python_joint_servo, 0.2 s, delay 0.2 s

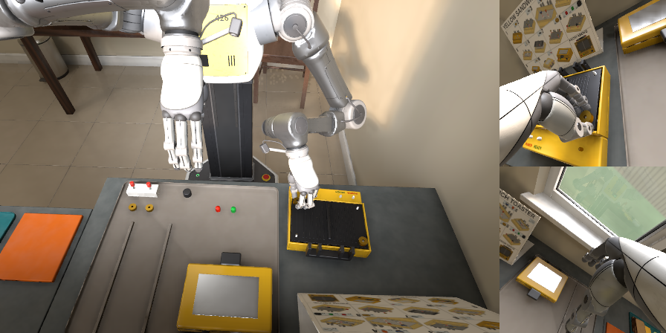R joints 106 39 -67 98 -104 94 -100, 562 37 442, 0 0 -100, 100 0 0, 104, tips 9 -10 133, 25 112 135, 7 113 135, -11 113 131. L joints 3 38 -38 139 -5 -104 74, 439 272 68, 0 -1 -100, -89 -46 0, 19, tips 16 -33 135, 26 -68 136, 6 -69 135, -10 -43 72. Torso joints 723. Base. Camera 949 150 836, -64 -3 -77, -4 100 0
right.servo_j([1.858, 0.689, -1.162, 1.702, -1.813, 1.637, -1.750])
right.gripper.move(0.104)
right.move_thumb(0.009, -0.010, 0.133)
right.move_index(0.025, 0.112, 0.135)
right.move_middle(0.007, 0.113, 0.135)
right.move_ring(-0.011, 0.113, 0.131)
left.servo_j([0.054, 0.663, -0.668, 2.423, -0.085, -1.824, 1.291])
left.gripper.move(0.019)
left.move_thumb(0.016, -0.033, 0.135)
left.move_index(0.026, -0.068, 0.136)
left.move_middle(0.006, -0.069, 0.135)
left.move_ring(-0.010, -0.043, 0.072)
torso.move(0.723)
base.move(0.000, 0.000, 0.000)

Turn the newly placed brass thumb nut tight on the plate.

right.servo_j([1.858, 0.688, -1.162, 1.703, -1.813, 1.636, -1.749])
left.servo_j([0.049, 0.690, -0.672, 2.426, -0.064, -1.778, 1.264])
left.gripper.move(0.003)
left.move_thumb(0.017, -0.040, 0.134)
left.move_index(0.025, -0.063, 0.135)
left.move_middle(0.006, -0.067, 0.134)
left.move_ring(-0.010, -0.043, 0.070)
